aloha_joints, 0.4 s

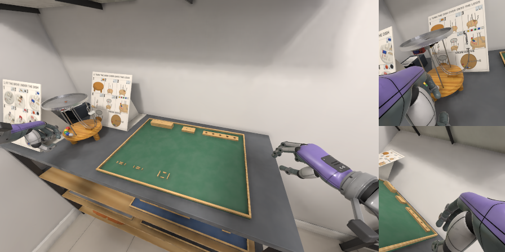R joints 88 67 -73 121 37 -14 38, 536 -108 113, 44 43 -79, 57 55 62, 26, tips 15 26 124, 24 67 125, 6 68 125, -10 40 66. L joints 103 128 -92 102 101 -26 18, 283 645 98, 29 -13 -95, -71 -69 -13, 16, tips 17 -25 107, 17 -69 108, 6 -43 74, -10 -41 66. Torso joints 386. Base. Head 26 36. Camera 180 38 432, 73 35 -58, 43 -90 0
[1.791, 2.241, -1.606, 1.782, 1.766, -0.452, 0.321, 0.17, 0.017, -0.025, 0.107, 0.017, -0.069, 0.108, 0.006, -0.043, 0.074, -0.010, -0.041, 0.066, 1.541, 1.176, -1.266, 2.112, 0.650, -0.237, 0.666, 0.27, 0.015, 0.026, 0.124, 0.024, 0.067, 0.125, 0.006, 0.068, 0.125, -0.010, 0.040, 0.066, 0.386, 0.000, 0.000, 0.000, 0.448, 0.620]

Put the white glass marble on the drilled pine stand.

[1.825, 2.430, -1.560, 1.905, 1.848, -0.541, 0.222, 0.26, 0.016, -0.019, 0.106, 0.017, -0.074, 0.108, 0.006, -0.043, 0.074, -0.010, -0.041, 0.066, 1.541, 1.175, -1.266, 2.111, 0.651, -0.237, 0.666, 0.27, 0.015, 0.026, 0.124, 0.024, 0.067, 0.125, 0.006, 0.068, 0.125, -0.010, 0.040, 0.067, 0.386, 0.000, 0.000, 0.000, 0.446, 0.620]
